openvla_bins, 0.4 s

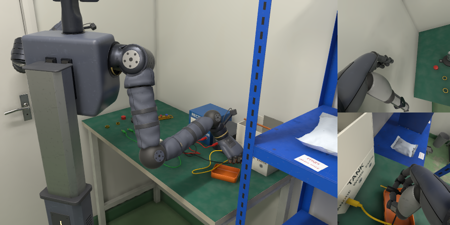R 286 203 1332, 18 71 68, 62 46 -64, 1, tips 18 34 106, 19 57 108, 7 45 63, -10 43 56, -22 42 51. L -424 -305 1689, 0 92 39, -29 38 -88, 96, tips 15 12 123, 21 -106 124, 4 -106 125, -13 -107 122, -28 -104 102. Base. Camera 785, 0 -92 -39

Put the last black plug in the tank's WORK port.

137 148 144 128 128 129 0 128 126 130 127 130 129 128 128 128 128 128 128 128 128 128 128 128 128 128 128 128 255 128 128 128 128 128 128 128 128 128 128 128 128 128 128 128 128 128 128
